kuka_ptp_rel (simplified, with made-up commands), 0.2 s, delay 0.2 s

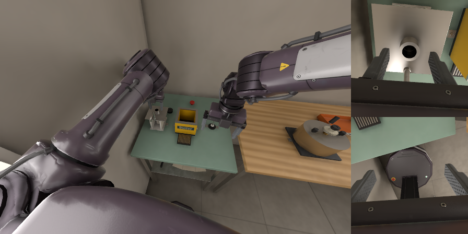R joints 150 3 -142 110 -28 44 -167, 442 -40 309, 0 0 -100, 0 -100 0, 110. L joints 104 -10 129 63 63 29 -135, 606 335 165, -1 0 -100, 19 -98 0, 62. Torso joints 787. Base. Camera 132 29 696, 62 23 -75, 34 -94 0

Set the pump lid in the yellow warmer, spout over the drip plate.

R: PTP_REL {A1 -0.03, A2 -0.03, A3 -0.01, A4 -0.06, A5 0.00, A6 0.02, A7 -0.01}
L: PTP_REL {A1 -1.30, A2 0.30, A3 0.17, A4 -0.81, A5 -0.69, A6 -0.57, A7 0.07}
